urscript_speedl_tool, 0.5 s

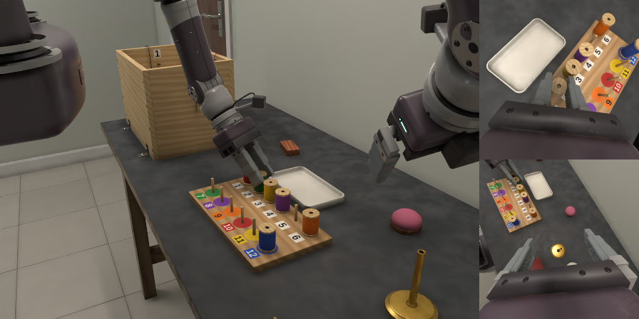R 204 197 430, 11 73 67, 96 -24 11, 94. L 34 388 767, 51 79 -35, -57 0 -83, 29. Camera 441, -1 41 91, 100 3 0

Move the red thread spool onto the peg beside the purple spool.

speedl(in_tool([0.000, 0.000, 0.000, 0.00, 0.00, 0.00]), a=5) # right
rq_move(0) # right
speedl(in_tool([0.003, 0.001, -0.005, 0.00, 0.00, 0.00]), a=5) # left
rq_move(133) # left
